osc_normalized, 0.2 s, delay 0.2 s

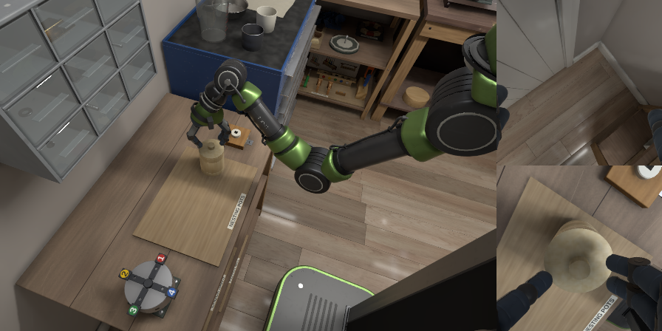R 605 -238 897, -2 -3 -100, -77 -64 4, 50, tips 0 -34 145, 12 33 146, -12 33 147. L 492 645 856, 28 28 -92, 78 -63 4, 126, tips 0 75 145, 12 -74 147, -12 -74 147. Camera 323 274 1572, 17 -57 -81, -93 -37 6

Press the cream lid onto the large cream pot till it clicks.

[-0.178, 0.011, 0.125, -0.117, -0.148, 0.088, 0.20, 0.000, 0.000, 0.000, 0.000, 0.000, 0.000, 0.000, 0.000, 0.000, 0.000, 0.000, 0.000, 0.000, 0.000, 0.000, -1.00, 0.000, 0.000, 0.000, 0.000, 0.000, 0.000, 0.000, 0.000, 0.000]
